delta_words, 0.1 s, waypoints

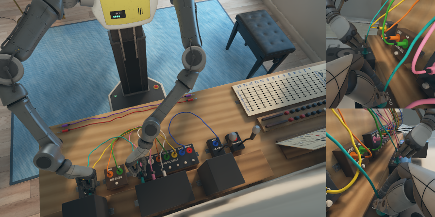R -278 924 82, 14 70 -70, 96 7 26, 0, tips 17 42 134, 18 59 135, 7 48 69, -11 46 61. L -66 921 147, 29 67 -68, 94 -7 34, 0, tips 16 -38 135, 18 -56 136, 7 -48 69, -11 -46 61. Base. Camera 1074, 3 88 47, 100 -4 0

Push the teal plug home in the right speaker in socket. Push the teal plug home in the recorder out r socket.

R right 1 near 2 tipaway 0 open 1t499494499i499507499m500499504r500500504 L right 4 down 2 near 2 tipaway 0t499502498i499492499m500500506r500501505 B501500500
